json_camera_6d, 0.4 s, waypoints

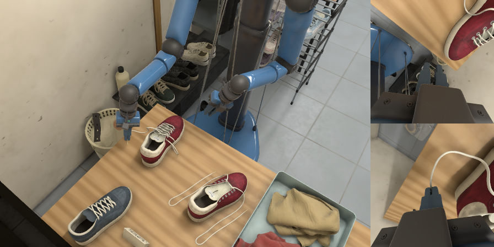R -250 56 1381, -14 76 63, 97 -2 24, 2. L 103 -51 1423, -48 45 75, -87 -30 -38, 13. Base. Camera 2039, 2 -59 -81
{"right": {"position": [-0.250, 0.056, 1.381], "rotation": [-0.197, -0.649, 0.735, 0.970, -0.019, 0.243], "gripper": 0.002}, "left": {"position": [0.103, -0.051, 1.423], "rotation": [-0.048, 0.840, -0.541, -0.874, -0.297, -0.384], "gripper": 0.013}, "base": [0.000, 0.000, 0.000]}

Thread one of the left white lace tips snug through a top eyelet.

{"right": {"position": [-0.235, 0.033, 1.367], "rotation": [-0.703, -0.475, 0.529, 0.696, -0.310, 0.647], "gripper": 0.000}, "left": {"position": [0.103, -0.052, 1.423], "rotation": [-0.047, 0.840, -0.541, -0.875, -0.296, -0.384], "gripper": 0.013}, "base": [0.000, 0.000, 0.000]}
